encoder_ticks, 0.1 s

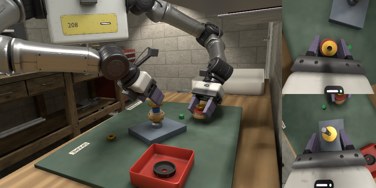R joints 67 18 -99 104 -94 39 -31, 364 113 140, -23 67 -71, 95 33 0, 57. L joints 2 66 -37 112 -88 38 -58, 365 291 61, 23 -67 -71, -94 -33 1, 50. Torso joints 558. Base. Camera 920 -123 306, -91 33 -25, 36 93 -8
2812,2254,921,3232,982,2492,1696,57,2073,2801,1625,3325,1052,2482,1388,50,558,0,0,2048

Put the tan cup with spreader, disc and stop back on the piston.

2840,2307,917,3257,1041,2518,1629,57,2100,2844,1639,3403,1042,2508,1464,44,557,0,0,2048
